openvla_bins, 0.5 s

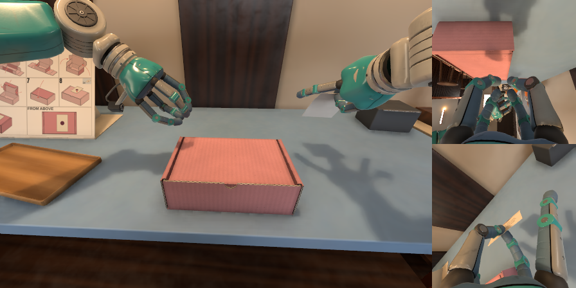R 258 -102 392, 11 -2 99, -6 100 3, 0, tips 0 -6 121, 83 0 119, 0 3 119, -76 0 122. L -71 -63 387, 71 61 35, -46 3 89, 19, tips 0 17 123, 16 0 123, 0 -16 123, -16 0 123. Base. Head 2 31. Camera 1127, 0 -85 -52

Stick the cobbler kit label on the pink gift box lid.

43 151 89 124 122 125 0 128 128 128 128 128 128 128 128 128 128 128 128 128 128 128 128 128 128 40 128 128 128 128 128 128 128 128 128 128 128 128 128 128 128 128 128
